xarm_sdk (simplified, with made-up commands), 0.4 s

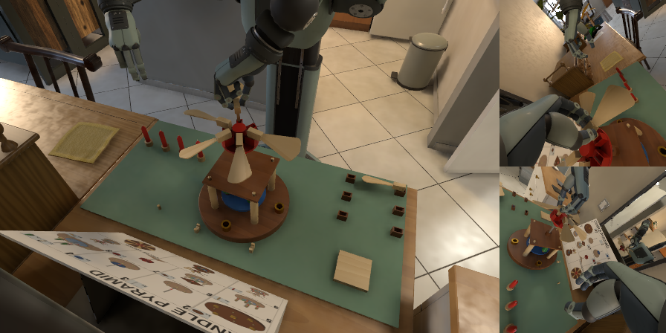R 508 -200 302, 0 0 -100, 82 57 0, 31, tips 13 18 105, 20 61 105, 5 61 105, -9 34 56. L 538 40 298, -5 -1 -100, -46 89 1, 7, tips 13 -28 104, 20 -48 105, 6 -48 106, -8 -36 47. Base. Camera 968 244 646, -61 -25 -75, -36 93 -2
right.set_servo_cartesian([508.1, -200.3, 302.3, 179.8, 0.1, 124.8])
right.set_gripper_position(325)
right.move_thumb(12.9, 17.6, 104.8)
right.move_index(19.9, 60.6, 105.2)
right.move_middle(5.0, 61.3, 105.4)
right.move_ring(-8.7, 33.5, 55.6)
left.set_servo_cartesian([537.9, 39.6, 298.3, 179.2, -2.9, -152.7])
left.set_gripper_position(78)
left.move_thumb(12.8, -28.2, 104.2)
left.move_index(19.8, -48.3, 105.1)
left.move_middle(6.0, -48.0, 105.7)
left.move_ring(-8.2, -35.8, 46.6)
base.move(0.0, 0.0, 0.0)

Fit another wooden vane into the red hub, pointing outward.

right.set_servo_cartesian([508.0, -200.2, 302.4, 179.9, 0.1, 124.8])
right.move_thumb(12.3, 17.0, 105.2)
right.move_index(19.8, 61.3, 105.1)
right.move_middle(5.0, 62.0, 105.5)
right.move_ring(-8.7, 33.5, 55.7)
left.set_servo_cartesian([537.8, 42.4, 298.2, 180.1, -2.4, -155.2])
left.set_gripper_position(0)
left.move_thumb(13.7, -39.6, 100.5)
left.move_index(18.8, -42.6, 103.2)
left.move_middle(5.2, -41.9, 103.0)
left.move_ring(-8.1, -35.4, 47.0)
base.move(0.0, -0.1, 0.0)
